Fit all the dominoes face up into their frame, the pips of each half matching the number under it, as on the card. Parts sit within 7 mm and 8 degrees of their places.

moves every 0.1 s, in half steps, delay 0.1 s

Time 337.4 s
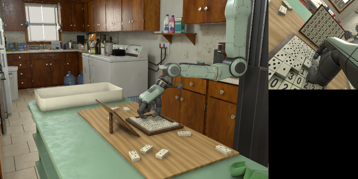C513 R517603534494599508412499453017t522531629i523581631m508553583r487549575e629544565

R500494489499500497500m500499505r500500503
R498490478r500500502
R494488461499502497500
R492488443497504497500
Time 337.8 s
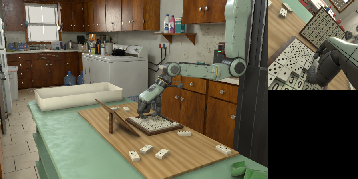C513 R517602530496600508412500453016t522531629i523581631m508552589r487548579e628544565

R490488427496506494500
R488488416494506493500
R486490409492506493500
R487492407490506492500
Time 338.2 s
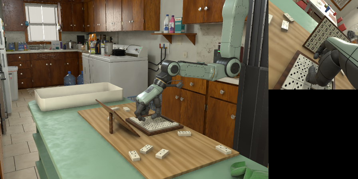C513 R515599513500600505410502457016t522531629i523581631m508552589r487548579e620544563

R486492404490506494500
R486496404489506496500
R482500407487506495500
R478502408487506495500
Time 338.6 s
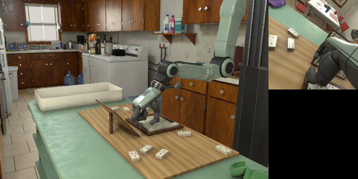C513 R512598491505600497408504462016t522531629i523581631m508552589r487548580e609543556

R473504408488506498500
R470508411492506499500
R467510419494506500500
R467508429493504502500
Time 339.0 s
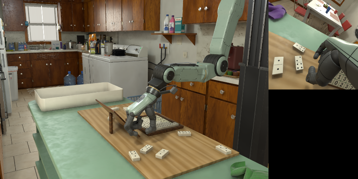C513 R506600471508599490406504466016t522531629i523581631m508552589r487548580e598540545

R470508443495504502500
R474508456496504500500
R478508468497504501500
R483508478
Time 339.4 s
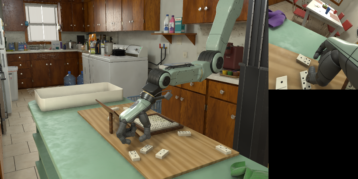C513 R500602458507599487405503469016t522531629i523581631m508552589r487548580e589535536

R489504489499502502500
R497500497
hold
hold
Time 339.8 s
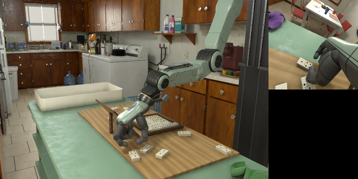C513 R498603456506599486405502470016t522531629i523581631m508552589r487548580e586533533

R505516487497500501500
R508532473
R508532475
R503522486
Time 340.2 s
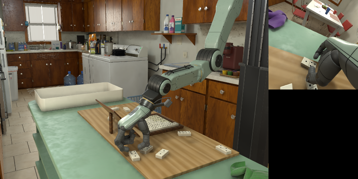C513 R499607452506599485405501470016t522531629i523581631m508552589r487548580e585532531

R502512494
hold
hold
Rt500502500i500498500
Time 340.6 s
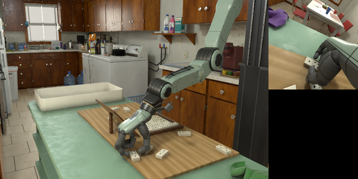C513 R499609451506599485405501470016t522531629i523581631m508552589r487548580e584531529

Rt500505500i501494500
hold
Ri501494500
R501500503t500502500i501494500
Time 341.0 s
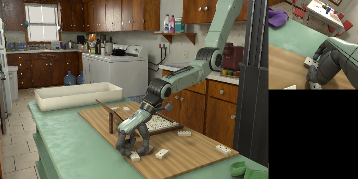C513 R499609451506599485405501470010t522535629i524576631m508552589r487548580e584531529

Rt500498499i500498499
Rt500501498i500497497m500500498r500500498
R500502500t500503498i500497497m500500496r500500496
R500498500t501505498i501496498
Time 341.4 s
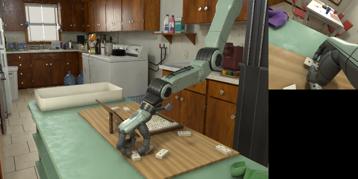C513 R499609451506599485405501470010t522534629i524575631m508552588r487548578e585531530

R500484500i501495498m500500496r500500496
R501472503t500504498m500500496r500500497
R508464518m500500496r500500497
R517462539502498501500m500500496r500501497
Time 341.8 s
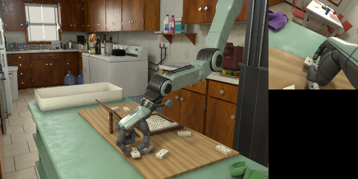C513 R500605452505599485405501470010t523535629i524575631m508552583r487548574e586532530

R525470563502494501500
R528482582501494498500m500500496r500501497
R528490593501494498500
R526492598501492498500m500501497r500501497
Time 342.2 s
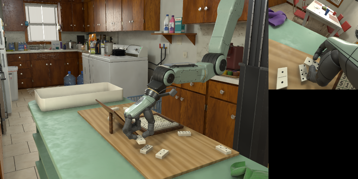C513 R505599467506599486406501467010t523535629i524575631m508552578r487550570e594538541

R525496600501492498500
R521498600500492500500
R518500602500494500500m500501499r500501499
R518500602500494500500
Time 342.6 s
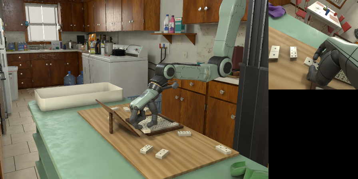C513 R510598489506599486408501461010t523535629i524575631m508553576r487550568e606543554

R521502600500492500500
R521504600501492498500
R522506599501494498500
R522506597502494501500
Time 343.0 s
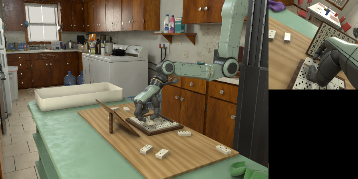C513 R515598511507599486410500456010t523535629i524575631m508554575r487551567e617544562

R525508591502494501500
R525510580
R521510566501496498500
R518510554
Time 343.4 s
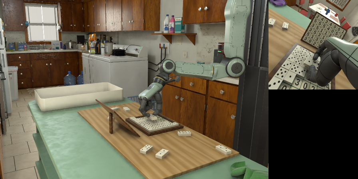C513 R521600531507599486412500453010t523535629i524575631m508554575r487551567e626544564

R515512540503498499500
R511512528
R505508515
hold
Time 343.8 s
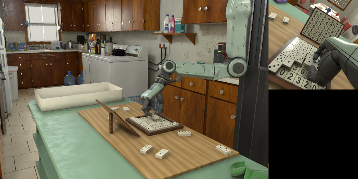C513 R523602539508599487413500451010t523535629i524575631m508554575r487551567e629544563

hold
hold
R501500498497498497500
R501500498494496493500
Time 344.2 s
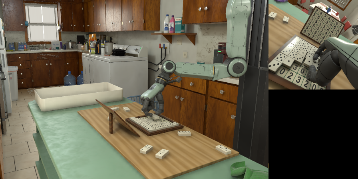C513 R524603539508599487413501451010t523535629i524575631m508554575r487551567e629544563

R501508498
R501516498
R500514496498500499500
R497508492
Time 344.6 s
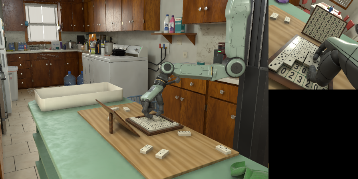C513 R524605538511598484414502450010t523535629i524575631m508554575r487551567e627544563

R498508493
R499508497
hold
Rt500503499i501496499
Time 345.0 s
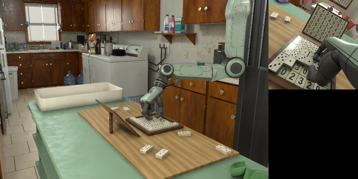C513 R523607537511598484414502450010t523535629i524575631m508554575r487551567e626544563

R500498500t500501500i500499500
R501496498t500499500i500501500
R501488498
R502484501t500498500i500502500
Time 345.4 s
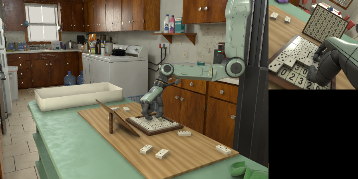C513 R523606537511598484413502450011t523534629i524575631m508554575r487551567e626544563

R502488501t500496500i499505500m500499506r500498505
R500496500t500497500m500499507r500499506
Rt500499500m500500507r500500508
Rm500500507r500499507
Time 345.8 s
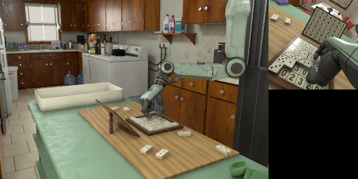C513 R524604537511598484413502450016t523531629i523580631m508553581r487550572e627544563

R499500502m500500506
R495494507500504500500m500499505r500498504
R488488515500510500500
R480486524502516501500m500500502r500500501
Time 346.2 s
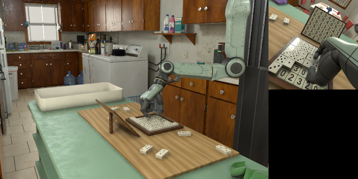C513 R523603538511598483412502452016t522531629i523581631m508553588r487548579e627544563

R472488532502520501500
R464490542501526503500
R460492549502532501500
R456494552502536501500
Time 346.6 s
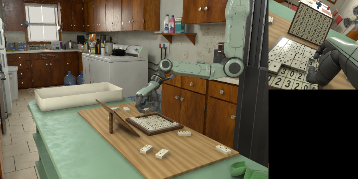C513 R516600546507598482405501468016t522531629i523581631m508553590r487548579e625544563

R456494554502536501500
R456494554502536501500
R456496554502536501500
R456498554502536501500
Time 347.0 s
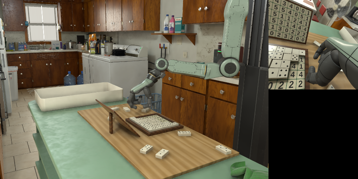C513 R506599558502598482400501496016t522531629i523581631m508553590r487548579e620544564

R454498553504536501500
R456500554504536501500
R456500554502536501500
R456502554503536499500
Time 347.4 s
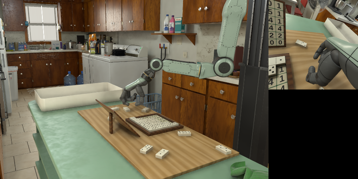C513 R495599570497598483403501523016t522531629i523581631m508553590r487548579e614544565

R454504553503536499500
R454506551504536501500
R454506551504536501500
R458506548503534499500
